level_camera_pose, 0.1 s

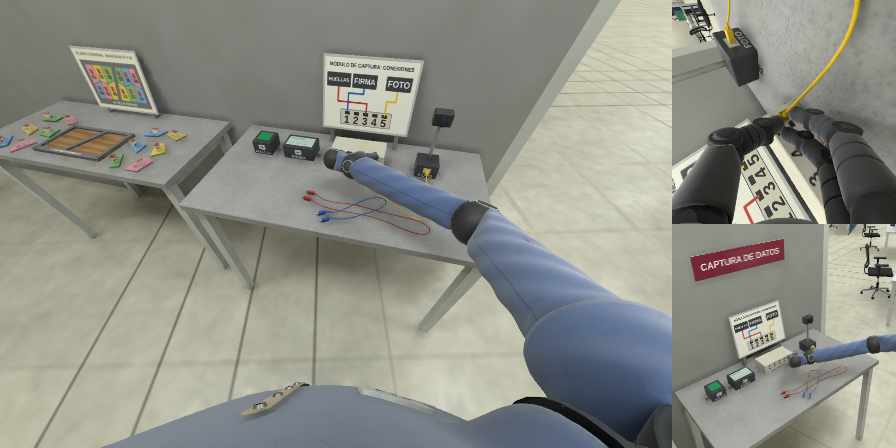R 163 667 909, 66 50 56, -62 78 4, 0, tips 0 -11 177, 15 14 179, -15 6 177. Base. Camera 740, 0 77 64, 100 0 0
R541667477566550556438578504000t500500500i500500500m500500500 B500500500

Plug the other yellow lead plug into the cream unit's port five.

R541667477566549557439579503000t500503499i500495498
